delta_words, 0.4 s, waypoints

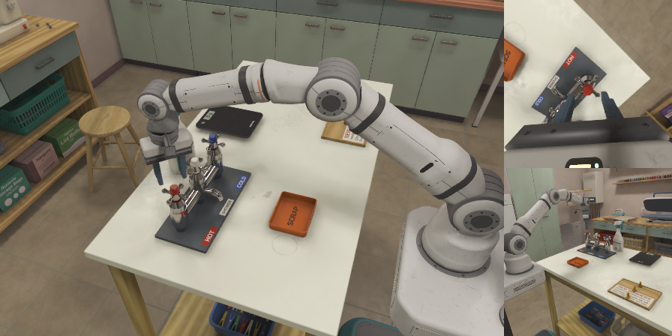R -212 688 753, -1 100 0, -91 -1 -41, 49. Base. Camera 900, -1 66 75, 100 1 0

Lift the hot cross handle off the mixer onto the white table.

R down 58 cw 1 B500500500
